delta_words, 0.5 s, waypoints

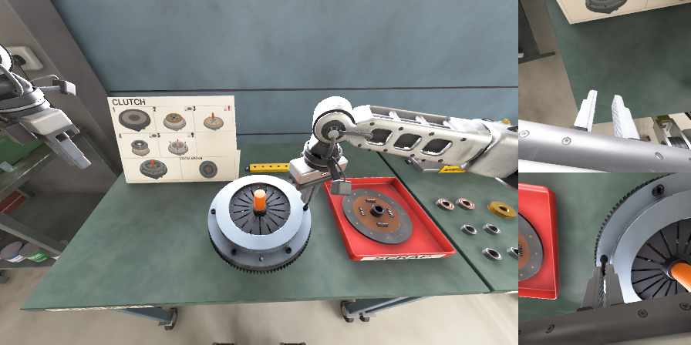R 121 351 264, 0 100 0, -93 0 -37, 5. L -418 262 299, 0 100 0, 94 -1 -35, 24. Base. Head 0 45. Camera 495, 0 71 71, 100 0 0

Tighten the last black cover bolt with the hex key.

R right 6 near 2 cw 60 close 5 L right 0 B500500500
